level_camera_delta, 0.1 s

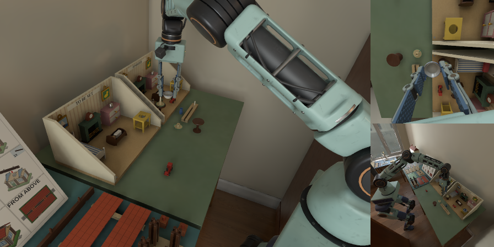R -22 417 780, 0 100 0, -100 0 10, 37. Base. Camera 557, 6 58 81, 100 -10 0

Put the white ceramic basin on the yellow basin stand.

R458503469500500500498 B500500500
